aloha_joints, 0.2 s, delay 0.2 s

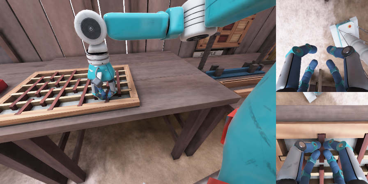R joints 52 40 -60 100 65 -89 50, 433 -174 37, 0 2 -100, 97 23 0, 12, tips 0 -13 122, 13 0 122, 0 13 123, -15 0 122. L joints 80 79 -73 120 -81 85 -7, 389 303 226, -1 0 -100, 41 -91 0, 31, tips 0 22 123, 22 0 123, 0 -22 123, -22 0 123. Torso joints 492. Base. Head -43 38. Camera 140 -59 278, 58 -54 -61, -68 -73 0
[1.404, 1.374, -1.269, 2.100, -1.406, 1.485, -0.128, 0.25, 0.000, 0.022, 0.123, 0.022, 0.000, 0.123, 0.000, -0.022, 0.123, -0.022, 0.000, 0.123, 0.916, 0.704, -1.052, 1.741, 1.132, -1.559, 0.880, 0.09, 0.000, -0.013, 0.122, 0.013, 0.000, 0.122, 0.000, 0.013, 0.123, -0.015, 0.000, 0.122, 0.492, 0.000, 0.000, 0.000, -0.752, 0.658]

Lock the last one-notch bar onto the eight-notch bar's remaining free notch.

[1.405, 1.371, -1.269, 2.094, -1.405, 1.488, -0.131, 0.25, 0.000, 0.023, 0.123, 0.023, 0.000, 0.123, 0.000, -0.022, 0.123, -0.022, 0.000, 0.123, 0.901, 0.694, -1.071, 1.732, 1.091, -1.535, 0.885, 0.00, 0.000, 0.010, 0.106, -0.019, 0.000, 0.096, 0.000, -0.020, 0.096, 0.018, 0.000, 0.097, 0.491, 0.000, 0.000, 0.000, -0.752, 0.658]
